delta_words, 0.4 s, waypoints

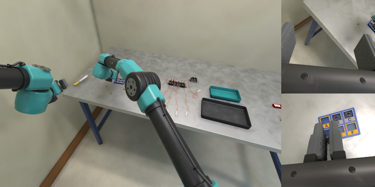R -182 589 797, 27 67 69, 93 0 -36, 9. L -395 409 466, -25 47 85, 91 -18 37, 94. Camera 655, 0 69 72, 100 0 0

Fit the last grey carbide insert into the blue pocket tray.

R left 8 down 7 away 2 cw 3 close 1 L right 0
